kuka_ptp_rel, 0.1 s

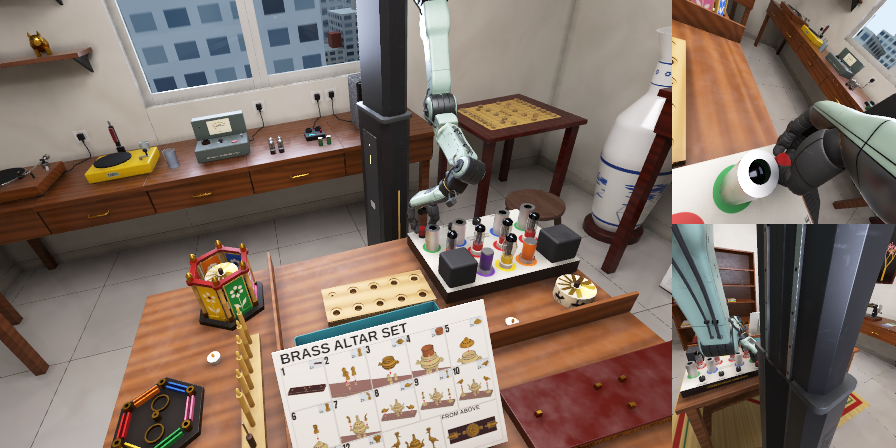R joints 109 21 63 -31 -106 123, -176 -403 94, -1 0 -100, -58 81 1, 14, tips 20 39 148, 31 70 149, 8 73 150, -13 51 67. Torso joints 793. Base. Camera -710 -1264 818, 22 80 -56, 94 -33 -10

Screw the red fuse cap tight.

PTP_REL {A1 -0.01, A2 -0.30, A3 0.61, A4 -0.02, A5 0.04, A6 -0.51}
GRIP(0.0)
SET_thumb({thumb_x -0.3, thumb_y -2.1, thumb_z 0.5})
SET_index({index_x 0.0, index_y 1.0, index_z 0.6})
SET_middle({middle_x 0.6, middle_y 1.5, middle_z 1.0})
